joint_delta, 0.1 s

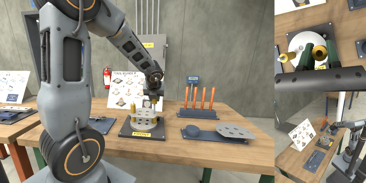R joints 11 0 127 46 24 114, 496 -27 181, 60 18 -78, 30 -96 0, 28. Torso joints 484. Base. Camera -77 -261 392, 83 49 -28, 50 -86 -1

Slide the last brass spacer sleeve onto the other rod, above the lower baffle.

R500518513555479440473 B500500500
